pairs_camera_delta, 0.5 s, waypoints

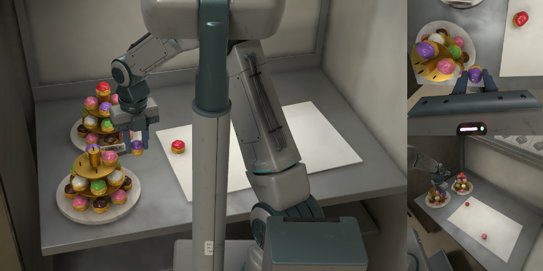R -167 26 1474, 0 79 61, 92 -23 31, 32. Camera 1068, 1 -79 -61

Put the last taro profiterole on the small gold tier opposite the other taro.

position x=-99 y=+2 z=-62 rotation rx=+0.1 ry=+2.0 rz=+1.9 grip=-3
